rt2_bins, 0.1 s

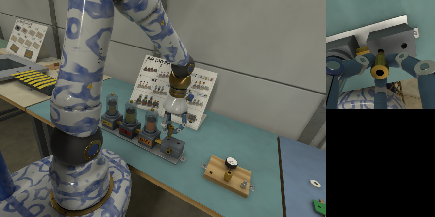R 383 -103 109, 0 0 -100, -71 -71 0, 15, tips 0 -16 146, 13 8 146, -14 8 146. Base. Camera -152 -301 510, 80 36 -48, 47 -87 13

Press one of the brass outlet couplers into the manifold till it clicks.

0 128 128 125 130 126 128 254 128 128 128 128 128 128 128 128 128 128 128 128
